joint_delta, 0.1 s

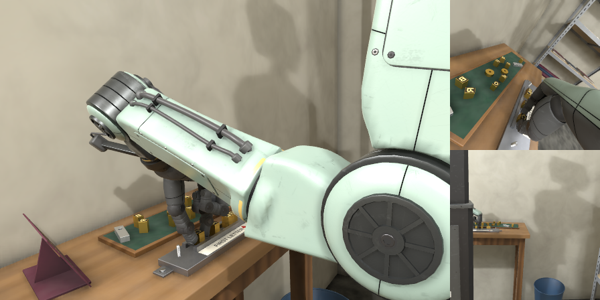R joints 17 1 108 -41 -106 79, 420 -245 37, -1 -4 -100, -32 -95 4, 4, tips 19 40 148, 21 71 150, 8 54 76, -14 52 68. Torso joints 694. Base. Camera 153 254 285, 38 -91 -19, -93 -37 -6

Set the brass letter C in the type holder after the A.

R500500500500500500503t501497500i500503500m500499501r500500500 B500500500
